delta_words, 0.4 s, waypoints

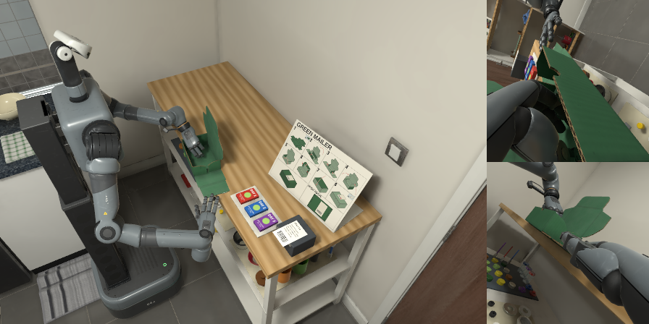R -157 1303 937, 8 75 66, 8 -67 74, 30, tips 66 97 77, 33 137 104, 6 151 104, -22 142 100. L -223 1230 1288, 41 90 14, -37 3 93, 30, tips 16 -23 123, 25 -69 125, 6 -71 124, -13 -40 67. Base. Camera 2113, 0 71 70, 100 0 0

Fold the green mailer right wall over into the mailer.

R right 1 down 1 tipaway 0 open 66t456392545i496470519m500456520r508399471 L left 2 down 12 away 2 tipaway 1 tipleft 1 open 5t500500500i501489501m500500500r500500500
